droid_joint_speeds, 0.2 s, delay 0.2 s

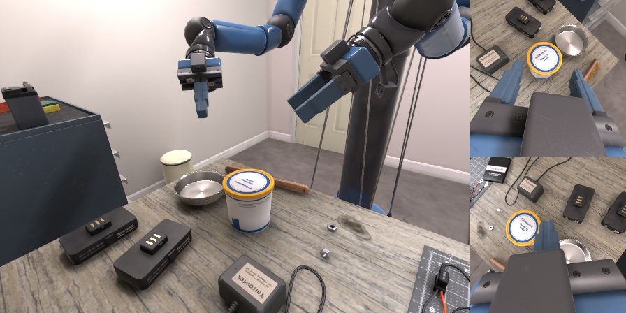R joints 6 29 67 38 -66 -56, 725 -157 251, 53 51 -67, 69 -72 0, 0. L joints -6 18 84 37 -68 -49, 649 29 261, 47 -61 -64, -79 -61 0, 73. Torso joints 800. Camera 1044 221 367, -67 -61 -42, -65 75 -6

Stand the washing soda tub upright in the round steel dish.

[0.00, 0.01, -0.04, 0.01, 0.02, -0.02, 0.99, 0.00, 0.01, -0.02, 0.00, 0.01, -0.01, 0.22, -0.096]
